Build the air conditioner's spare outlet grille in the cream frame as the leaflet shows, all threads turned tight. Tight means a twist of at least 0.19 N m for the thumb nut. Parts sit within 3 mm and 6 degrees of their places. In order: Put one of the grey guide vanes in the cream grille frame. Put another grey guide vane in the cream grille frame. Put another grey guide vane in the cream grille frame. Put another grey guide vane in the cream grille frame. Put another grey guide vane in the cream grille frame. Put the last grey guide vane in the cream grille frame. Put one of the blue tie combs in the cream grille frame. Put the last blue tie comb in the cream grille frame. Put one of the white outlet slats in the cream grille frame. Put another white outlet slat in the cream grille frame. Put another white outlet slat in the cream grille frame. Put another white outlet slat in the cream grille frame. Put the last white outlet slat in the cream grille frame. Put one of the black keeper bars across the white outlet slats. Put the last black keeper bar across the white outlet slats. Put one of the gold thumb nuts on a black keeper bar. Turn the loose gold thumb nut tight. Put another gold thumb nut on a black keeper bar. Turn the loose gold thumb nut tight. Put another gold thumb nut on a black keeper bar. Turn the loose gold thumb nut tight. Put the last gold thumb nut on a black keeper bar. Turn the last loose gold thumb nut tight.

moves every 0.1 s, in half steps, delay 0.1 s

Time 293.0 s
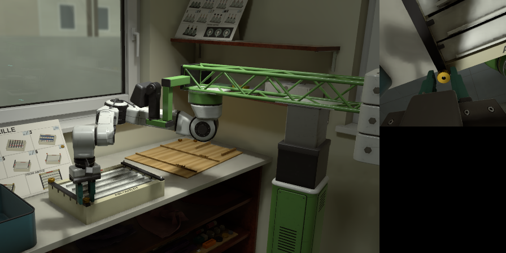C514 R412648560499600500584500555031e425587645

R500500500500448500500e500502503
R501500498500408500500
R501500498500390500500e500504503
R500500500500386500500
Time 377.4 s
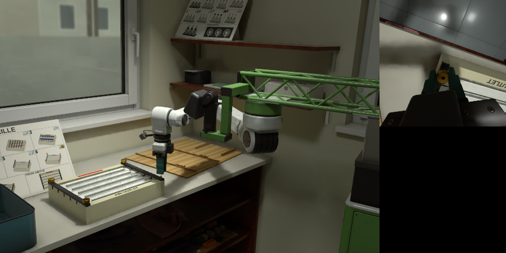C514 R474644622500600501474500403023e534587684

R500500500
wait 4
R502500501
hold
hold
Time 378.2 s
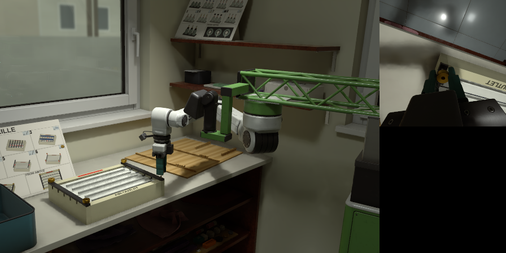C514 R474644622500600500474500403023e533588684

hold
R500500500e502498501
R500504500496500502500e508502503
R500506500
R500508500
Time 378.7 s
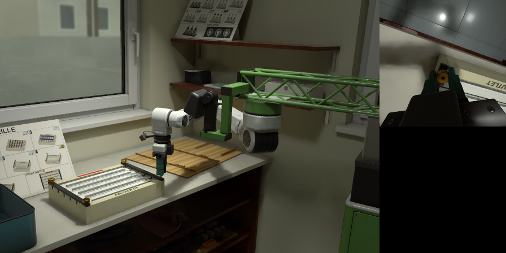C514 R474645622499600499474499403023e534588685

R500508500
R500508500
R500508500
R500508500
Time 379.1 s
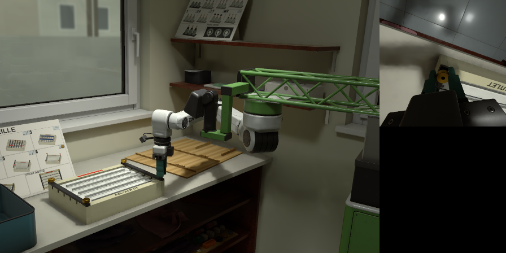C514 R474647622499600498474498403023e534589685

R500506500
R500502500499500502500
hold
hold
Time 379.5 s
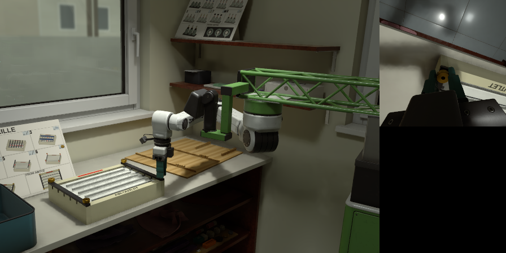C514 R474648622499600499474498403023e534590685

R500502500500546500500
R500502500498590499500e501488498
R500502500498610499500
R500502500497614498500
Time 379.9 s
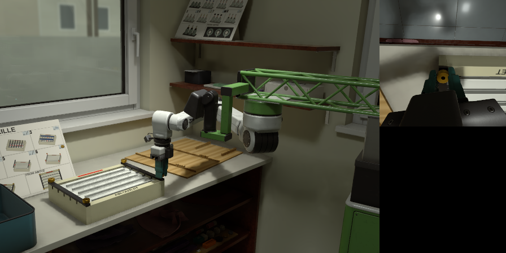C514 R474648622498600499438498421023e534589685

R500502500497614498500e503488500
R500502500498614499500
R500502500498614499500
R502502501497614498500
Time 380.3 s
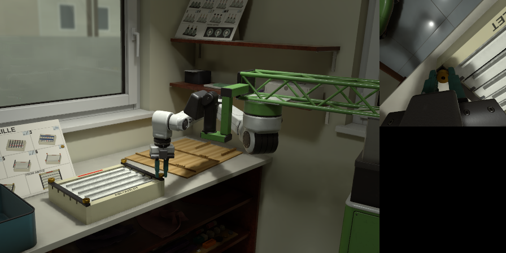C514 R474648622498600499400498492023e534586684

R502504501497614498500e503486500
R502504501498614499500
R503502500498614499500
R503504500497614498500e500488497
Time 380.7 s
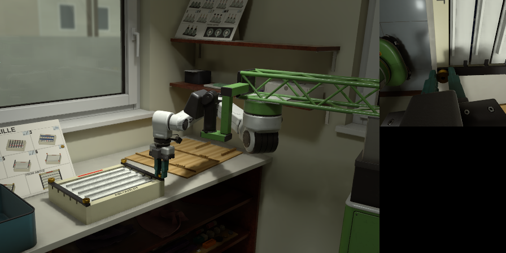C514 R474648622498600499419499559023e535583684

R503504500497612498500
R503502500495612496500
R503502500495614496500e501482496
R503502500497614498500
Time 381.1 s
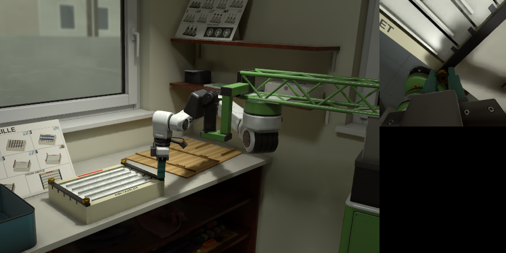C514 R474648622497600499498501600023e535581684

R503502500497614498500
R504502498497614498500
R504502498495614496500e500486497
R502502497494612498500
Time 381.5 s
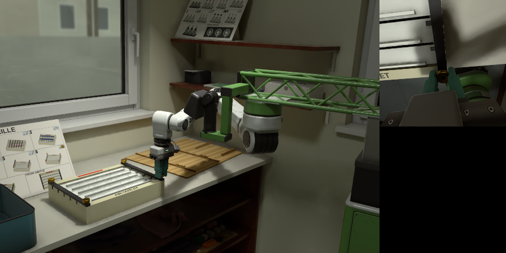C514 R474648622498600500572502570023e535578683

R502502497496612499500e501482496
R501502498497606498500
R501502498498568499500
R501502498498528499500
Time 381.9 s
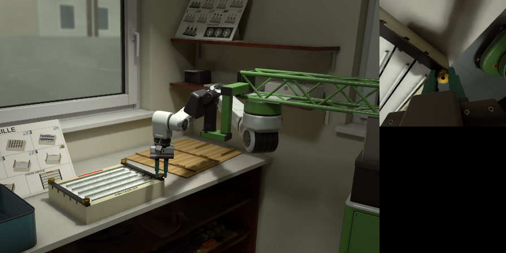C514 R474648622498600499600502508023e535574682

hold
hold
R500500500500500500500
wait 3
R500500500500500500510
R500500500500500500508
hold
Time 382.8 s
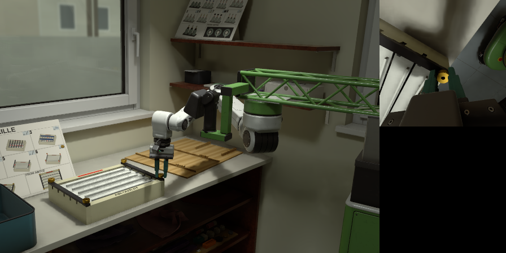C514 R474648622498600499600502495023e535573682

hold
hold
hold
R500498500500496500500
R501500498500462500500
